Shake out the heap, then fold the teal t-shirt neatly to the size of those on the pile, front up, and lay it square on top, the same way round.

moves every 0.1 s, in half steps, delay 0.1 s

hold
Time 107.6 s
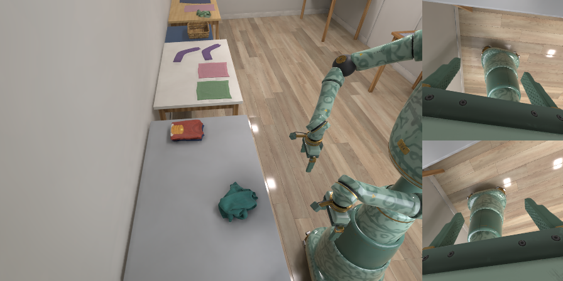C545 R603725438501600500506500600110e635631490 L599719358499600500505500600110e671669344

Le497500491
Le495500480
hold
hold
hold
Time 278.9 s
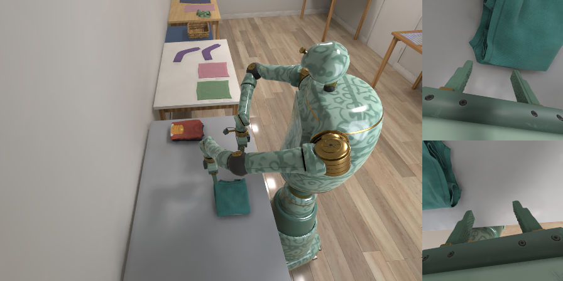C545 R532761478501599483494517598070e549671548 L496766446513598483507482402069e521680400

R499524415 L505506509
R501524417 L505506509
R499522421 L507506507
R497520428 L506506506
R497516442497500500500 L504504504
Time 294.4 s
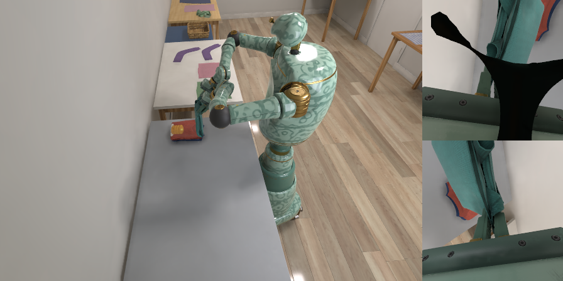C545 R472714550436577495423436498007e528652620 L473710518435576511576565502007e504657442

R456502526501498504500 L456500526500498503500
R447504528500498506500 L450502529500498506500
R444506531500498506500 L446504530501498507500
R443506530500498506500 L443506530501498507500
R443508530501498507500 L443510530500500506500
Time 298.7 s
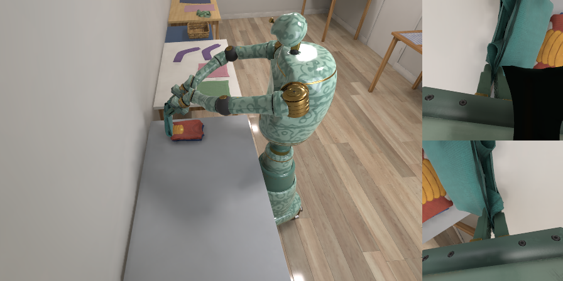C545 R422734572424565491436424495007e523669607 L424730540423564507564577504007e510674483

R509514495500504500500 L506514494500502500500
R516518493500504503500 L510518493501504501500
R523518495500504503500 L517518495500504503500
R530516499500502503500 L530516499500502503500e493502479
R535510502 L538510502500500503500
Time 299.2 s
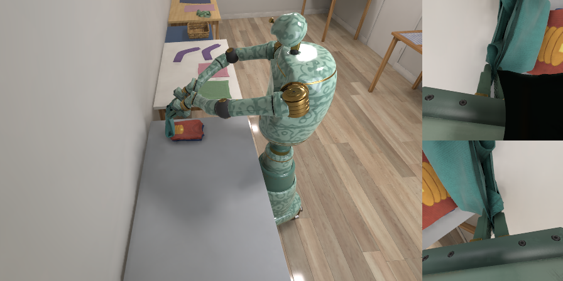C545 R427739571423564494436423498007e525673609 L428735539423563509563577502007e509675478

R537506504500498503500 L541506502
R535504505501498504500 L542506501500498503500
R534506504 L542506504
R535508502500500503500 L542510504500498503500
R535510502498500504500 L541514502500500503500
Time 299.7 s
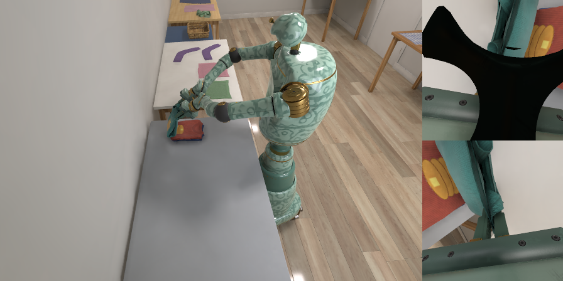C545 R437741572421561493439421497007e531676617 L440738541421561508562579503007e508677473

R537514504 L540516504501500504500
R534516504501500504500e519512517 L538516502500500506500
R534518504501500504500 L538518502
R532518502 L535520502500500503500
R532520502500500503500 L535524502
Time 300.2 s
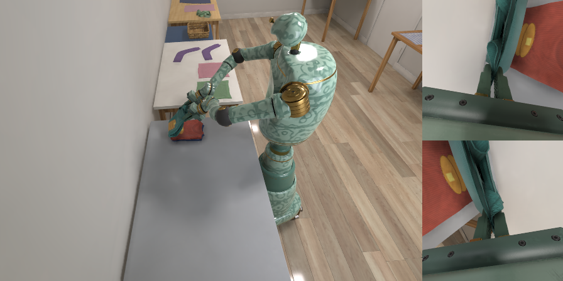C545 R446746573420560493440420497007e536681622 L449742541419559509559581503007e510682472

R531522504500500506500 L535524502500498503500e508516506
R531524504 L534526501498500504500
R528526504500500503500 L532526502498500504500
R527526502500500503500 L530528502500500503500
R525528501500500506500 L527532502501500504500
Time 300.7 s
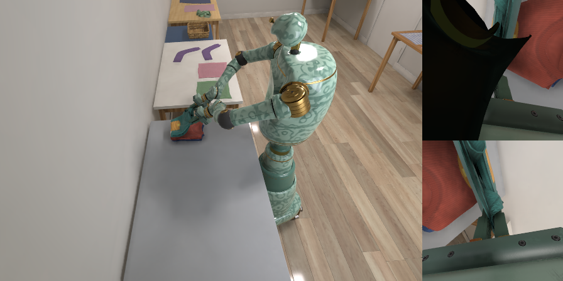C545 R454752574418557493443418497007e542687625 L458750542418557508557582502007e513688473

R524530502 L527532502
R523532503500500503500 L525534503500500503500
R520530503500500503500 L521534502498500504500
R518532502501500504500 L520534500
R516528502 L517530500501500504500
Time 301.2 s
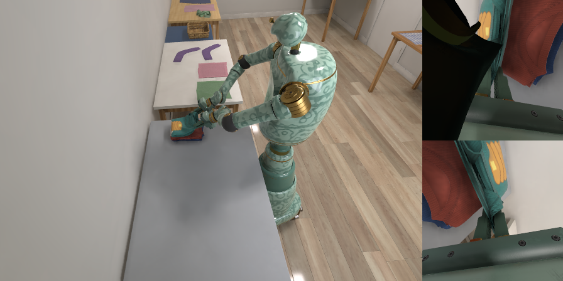C545 R459761575416554493446416497007e547693624 L464759543416554508554584502007e518694476

R511522500500500503500 L513526499
R506516500 L508518500
R503510500 L506510500e503500509
hold
hold
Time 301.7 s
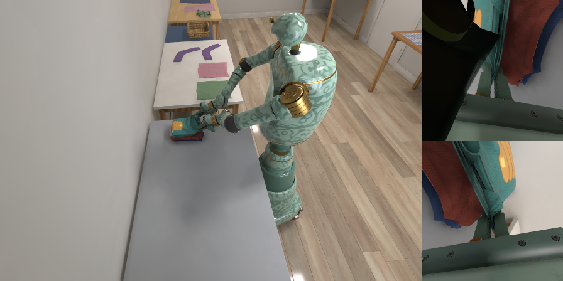C545 R461765575416553493447415497007e548696623 L466764543415553508553585503007e520696477

hold
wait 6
R503502500500500503500 L501502499
R503506500 L504508499500500503500
R504510499500500503500 L506512500
R507512499500500503500 L506514500500500503500
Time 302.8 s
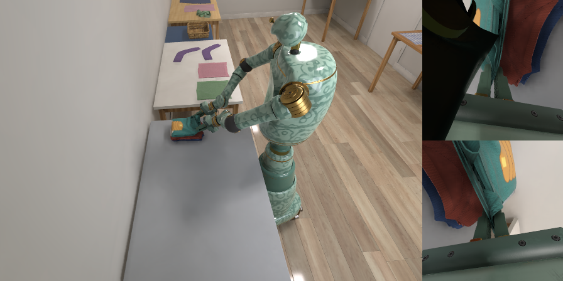C545 R461767575415552492448415497007e549697623 L466765543415552508552585503007e521698478

R507514499500500503500 L506516497498500504500
R506514500501500504500 L509516497
R506512500 L507512499500500503500
R504508499 L504508499
L501506499
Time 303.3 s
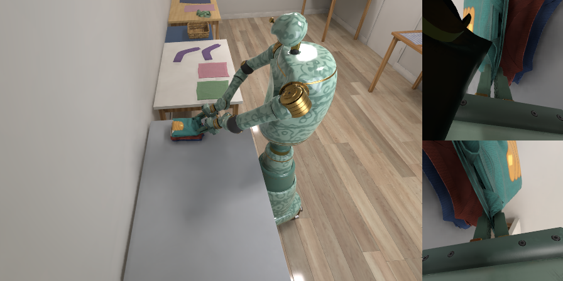C545 R463770574414550493450414497007e551700621 L468769543414550508550586502007e523700480

L501502499
hold
hold
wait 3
R501498501499500501511 L501498499501500501511
R503496500499500501525 L503496500501500501525
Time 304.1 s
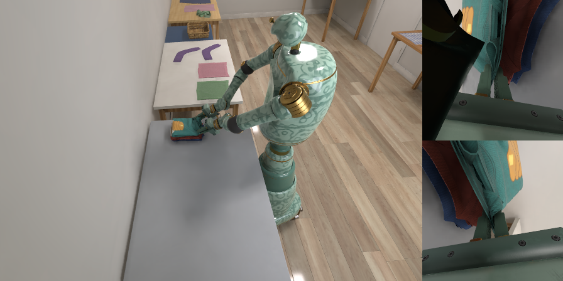C545 R463770574414550492450414497010e551700621 L468769543414550508550586502007e523700480

R504494499e496494504 L506494500
R506500500 L503494500
hold
R503500500 L503498500
R510500499 L511502500
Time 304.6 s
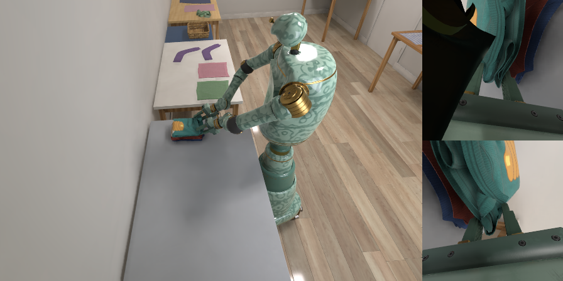C545 R463769575414550492450413498032e551699622 L468768542413549508550587503032e523700479

R520498500501500499500 L521502502500500497500
R530498502 L532502502
R537498501500500497500 L541500502500500497500
R542496501 L544500502500500497500e504506496
R545496501500500497500 L547498503500500497500
